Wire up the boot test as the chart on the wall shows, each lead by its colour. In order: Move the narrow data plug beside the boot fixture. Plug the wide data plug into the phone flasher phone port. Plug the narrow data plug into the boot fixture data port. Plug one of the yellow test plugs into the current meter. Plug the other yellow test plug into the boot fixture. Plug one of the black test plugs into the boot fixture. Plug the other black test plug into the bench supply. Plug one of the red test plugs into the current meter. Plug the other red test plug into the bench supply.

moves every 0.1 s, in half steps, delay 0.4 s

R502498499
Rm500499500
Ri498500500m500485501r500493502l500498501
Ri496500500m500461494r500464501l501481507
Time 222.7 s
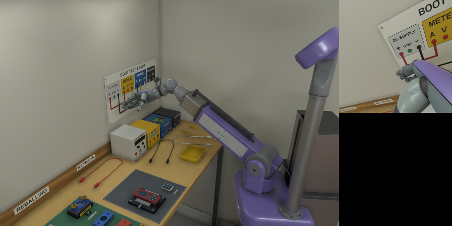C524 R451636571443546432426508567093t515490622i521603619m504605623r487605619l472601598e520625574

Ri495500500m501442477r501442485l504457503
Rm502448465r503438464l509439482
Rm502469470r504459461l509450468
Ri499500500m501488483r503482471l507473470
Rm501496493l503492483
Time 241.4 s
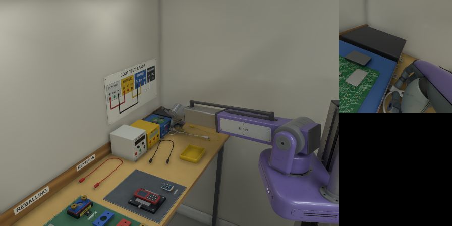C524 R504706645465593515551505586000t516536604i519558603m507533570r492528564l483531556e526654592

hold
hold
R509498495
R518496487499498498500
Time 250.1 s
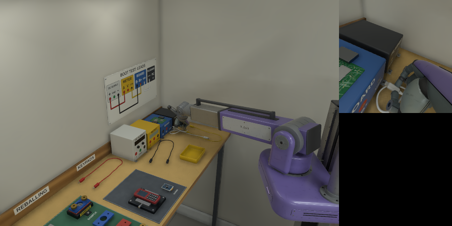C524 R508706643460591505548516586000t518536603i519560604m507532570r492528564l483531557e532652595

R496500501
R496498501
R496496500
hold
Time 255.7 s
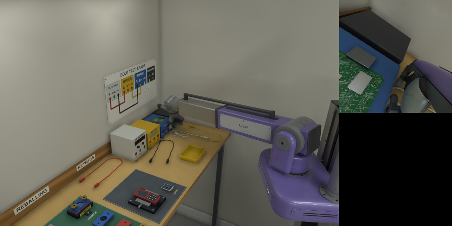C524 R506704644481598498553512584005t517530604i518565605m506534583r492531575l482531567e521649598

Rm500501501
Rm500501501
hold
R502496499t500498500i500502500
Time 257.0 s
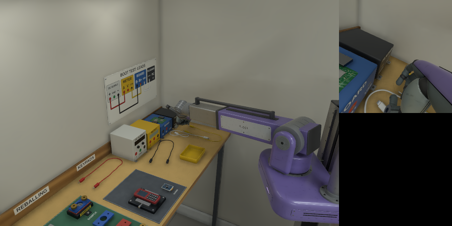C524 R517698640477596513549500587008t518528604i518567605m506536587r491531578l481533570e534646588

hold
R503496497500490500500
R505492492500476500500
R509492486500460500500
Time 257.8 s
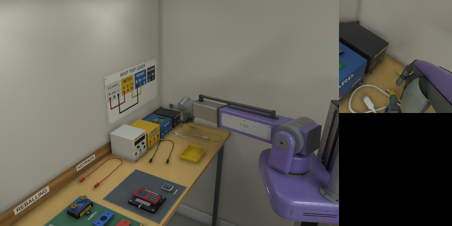C524 R521695638481598507538500593008t518528604i518567605m506536587r491531578l481533570e540643587

R516500485499438498500
R516500485499438498500
R517502487499438498500
R517502487501436497500
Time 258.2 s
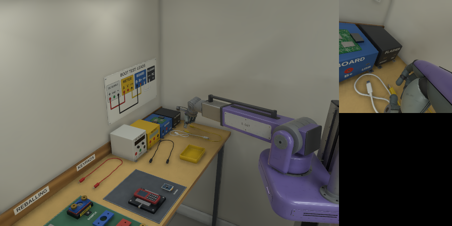C524 R524696634481598499496501600007t518529604i518566605m506536587r491531578l481533570e553643586

R515502490501436497500
R515502488501436497500
R515502490503438497500
R517502489503438497500
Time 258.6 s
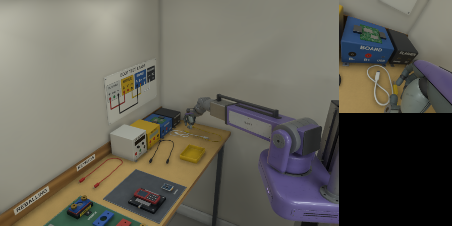C524 R528696631486599491453501588007t518529604i518566605m506536587r491531578l481533570e563644591

R516500492503438497500
R517500494504436499500
R517502494504436499500
R516502492504436499500
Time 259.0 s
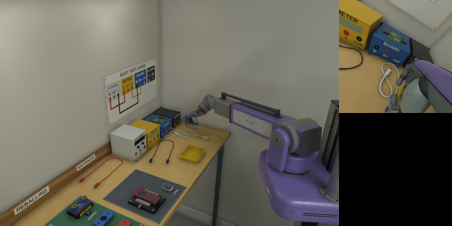C524 R531697628493599489419501558007t518529604i518566605m506536587r491531578l481533570e569644599

R517502494504436499500
R517500494504438499500
R519502495504438500500
R519502495504438500500
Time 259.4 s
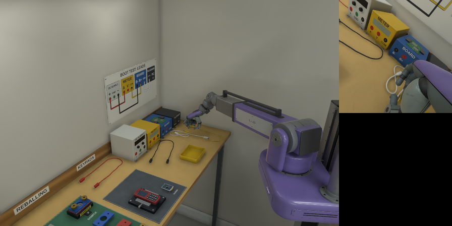C524 R535698627499600490401501517007t518529604i518566605m506536587r491531578l481533570e572644609

R518502497504436500500
R518500497503438501500
R521500498503438503500
R521500498503438503500
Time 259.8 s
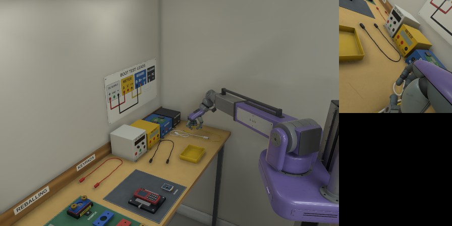C524 R538698626502600495404501472007t518529604i518566605m506536587r491531578l481533570e571645617

R520502501504438505500
R520502501502440506500
R520502503501444504500
R518504502501456502500
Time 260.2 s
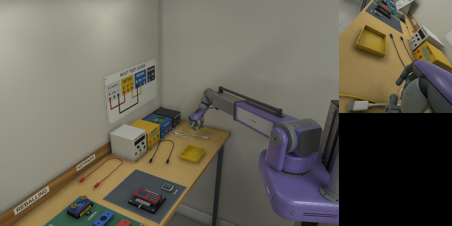C524 R542698626501600499426501433007t518529604i518566605m506536587r491531578l481533570e568645625

R513506501501470502500
R506504500501484502500
R502502499
hold
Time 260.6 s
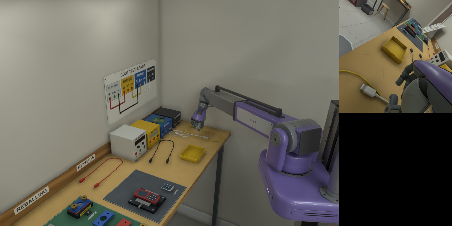C524 R546699627497600501459500409007t518529604i518566605m506536587r491531578l481533570e564646630

hold
R518506495505502496500
R536514493509502495500
R551522489512502491500
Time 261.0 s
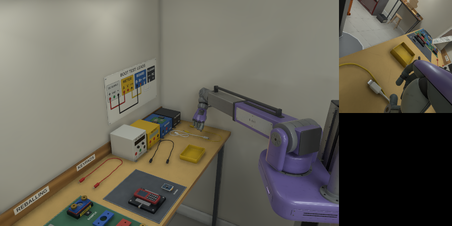C524 R548700627496600501469500405007t518529604i518566605m506536587r491531578l481533570e563646631

R556526489514500491500
R551530489514500492500
R543530488510500494500t500497500i500502500
R527530487i500503501
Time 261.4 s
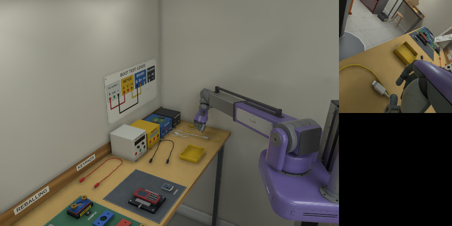C524 R553702626499600505468504405007t518529604i518566605m506536587r491531578l481533570e568648627

R509526486
R492514484i499501500
R480504482498500501500t500498500i499502500
R472502489494500502500t499496500i498507501
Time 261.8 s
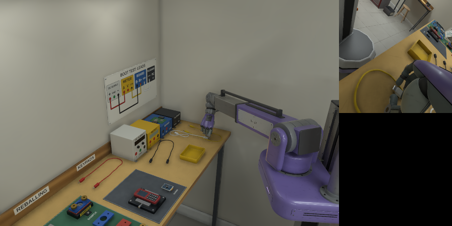C524 R563709624504599513468513406008t518528604i518567605m506536587r491531578l481533570e574652621

R468502500493502503500i498508501
R469502508492504501500i498508501
R472502511491504499500i499507502
R475504514489506500500
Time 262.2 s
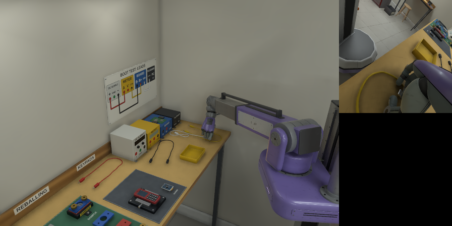C524 R561711621504599512468512406011t518526604i518567604m506536587r491531578l481533570e571653619

R480504514487508501500i499504502
R488504509491506499500
Ri499502502
Ri499501502
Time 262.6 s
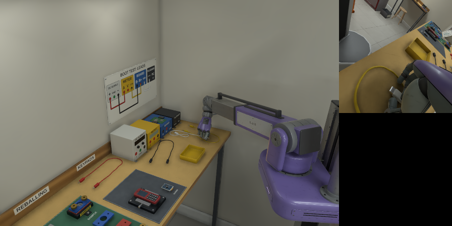C524 R555711623504600505466506406017t517523604i517574604m506536587r491531578l481533570e567655625

Ri499500502
R498502501500502500500t500501500i499500501
R497502503500506500500t501505500i500496500
R498502505498510501500i501495500
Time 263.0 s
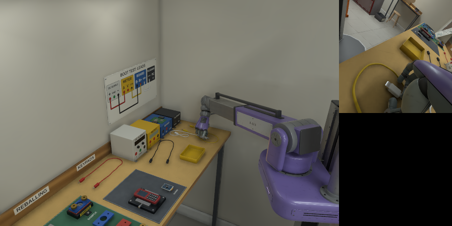C524 R553712624504600500463501407018t517523604i517575605m506536587r491531578l481533570e566656628

R499502503498510501500
Rt500501500
R500502500t500499499i500498499m500500499r500500498l501500500
Rt500502498i501495498m500498496r500499496l501499497
R500504500t500505498i501493497l502499496
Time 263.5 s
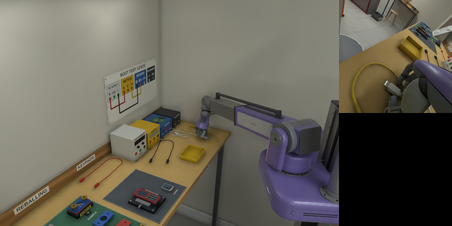C524 R553712624504600498459500409012t517527604i517571605m506536587r491531578l481533570e567657629

Ri501493498m500498496r500499496
R500502500t500505499i500494499m500498496r500499496l502500496
Rt500504500i500496500m500498496r500499496l501499496
Rt501504500i501496500m500499496r500499496
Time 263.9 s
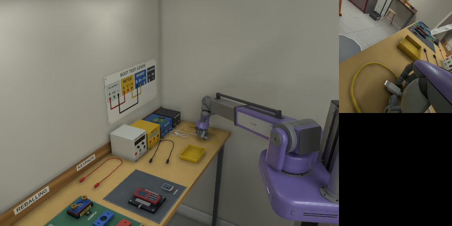C524 R553712625504600498458500409007t517529602i518567603m507535584r491531576l482532568e568657629

R499502498t501505499i501496499m500499496r500499496l501499496
Rt501506499i501495499m500499496r500499496l501500496
Rt500506498m500499496r500499496
Rt500506498i500494498m500499496r500499496l500500497
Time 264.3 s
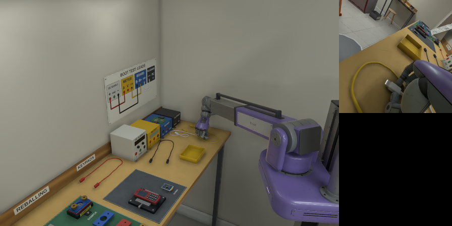C524 R553712625504600498458500409000t517533602i519562603m507533579r491530572l483531563e568657629

Rt501507498r500500496
Ri501494498m500500497r500500496
hold
R500502500
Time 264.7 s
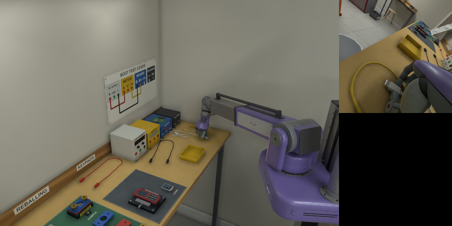C524 R553712625504600498458500409000t518535603i519561603m507532575r492529568l483531559e567657629

R500492500m500501498r500500497l501501500
R499482498
R500474494501504502500
R498470490501512504500
R499462485505528507500
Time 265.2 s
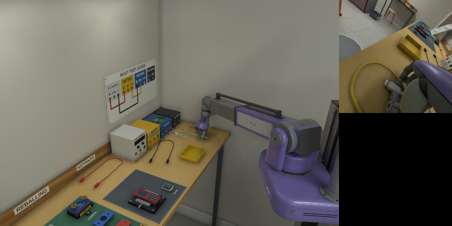C524 R553712625504600498458500409000t518535604i519561604m507532571r492528565l483531557e568657629

R498452479507544508500
R501444474507554508500
R504438473505558507500
R508434476504562505500
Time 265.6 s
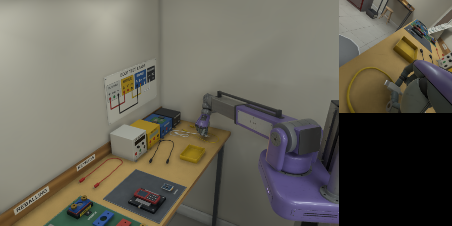C524 R553706623501600500449500414000t518535604i519561604m507532570r492528564l483531556e571651626

R510432477503562503500
R514426480501564502500
R517422483498562501500
R520418486496562500500
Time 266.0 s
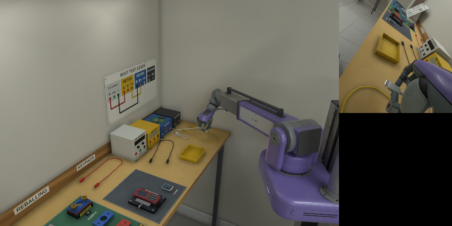C524 R553693618498600504419501442000t518535604i519561604m507532570r492528564l483531556e581640612

R521414488494562500500
R524408491492562501500
R528400494490560502500
R530396495486558503500
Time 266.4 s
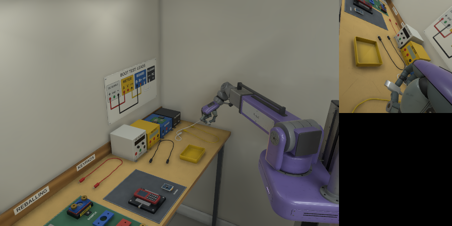C524 R557677615499600504401500484000t518535604i519561604m507532570r492528564l483531556e590627597

R531392497482556505500
R530388499483550506500
R529388502483542506500
R525388503486534508500
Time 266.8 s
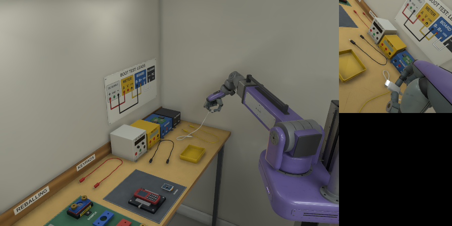C524 R562657613498600497404499528000t518535604i519561604m507532570r492528564l483531556e596611587

R520394503488526507500
R511416500491516504500
R504442500494506502500
R500468500
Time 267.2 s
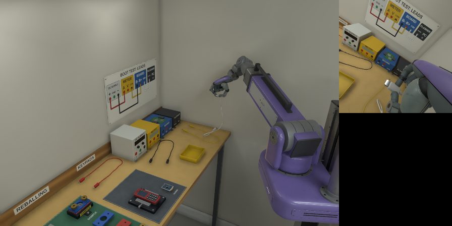C524 R568634613490599487418499557000t518535604i519561604m507532570r492528564l483531556e602593583

hold
hold
hold
hold
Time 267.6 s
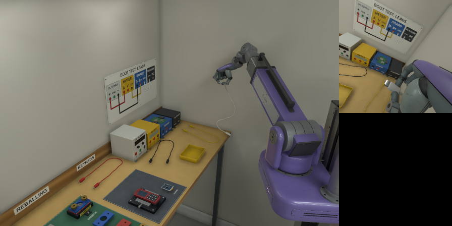C524 R570620613487598484422500563000t518535604i519561604m507532570r492528564l483531556e603582584

hold
R498500501
hold
R499500498
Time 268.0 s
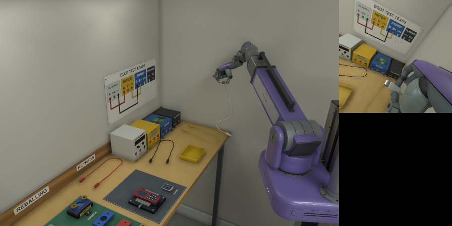C524 R569620613487598484422500563000t518535604i519561604m507532570r492528564l483531556e603582584

hold
hold
hold
hold
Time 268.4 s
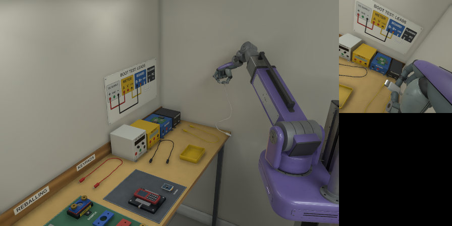C524 R569620613487598484422500563000t518535604i519561604m507532570r492528564l483531556e603582584

hold
R498484501500502500500
R497468503499504498500
R495448504497504499500
